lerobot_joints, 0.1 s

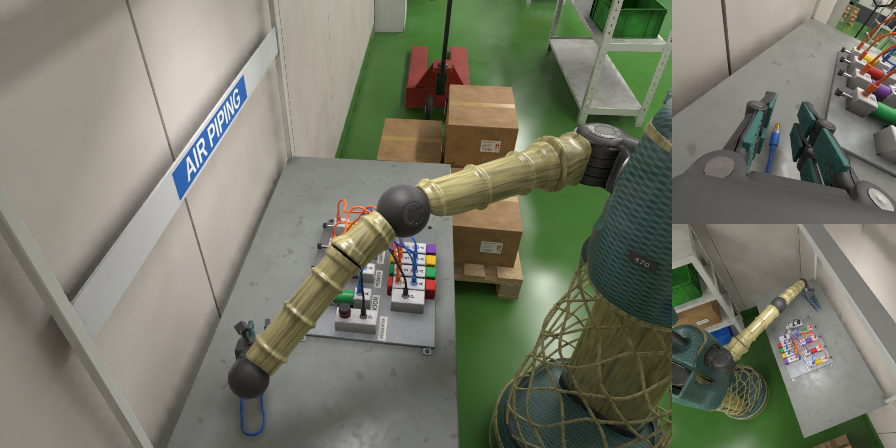R joints 93 19 26 40 -80 -100 -46, 881 -551 61, -49 -74 -46, -84 54 2, 30. Torso joints 717. Base. Camera 1186 225 1078, -45 -62 -64, -79 61 -4
{"j1.pos": 93.3, "j2.pos": 18.5, "j3.pos": 25.8, "j4.pos": 40.2, "j5.pos": -79.8, "j6.pos": -100.5, "j7.pos": -45.9, "grip.pos": 26, "t1.pos": 716.8, "forward.pos": 0.0, "left.pos": 0.0, "turn_left.pos": 0.0}

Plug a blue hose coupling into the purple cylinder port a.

{"j1.pos": 91.9, "j2.pos": 17.9, "j3.pos": 25.2, "j4.pos": 38.8, "j5.pos": -80.0, "j6.pos": -100.0, "j7.pos": -45.6, "grip.pos": 26, "t1.pos": 716.9, "forward.pos": 0.1, "left.pos": 0.0, "turn_left.pos": 0.0}
